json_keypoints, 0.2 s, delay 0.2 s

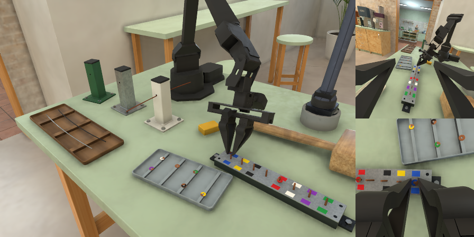R 325 -86 44, 41 13 -90, 10 -99 -9, 11. L 327 202 204, 17 -98 -7, -98 -17 11, 66. Camera 758 180 419, -61 -62 -50, -69 72 -5
{"right": {"points": [276.0, -101.3, 152.1, 323.6, -71.0, 45.1, 326.6, -101.6, 42.2]}, "left": {"points": [307.4, 319.7, 212.7, 285.3, 194.2, 208.8, 369.5, 209.1, 199.7]}}

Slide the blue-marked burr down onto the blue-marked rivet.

{"right": {"points": [276.1, -100.8, 149.2, 324.2, -75.8, 41.6, 326.3, -96.4, 39.8]}, "left": {"points": [307.3, 319.6, 212.9, 285.4, 194.1, 208.7, 369.6, 209.2, 199.7]}}
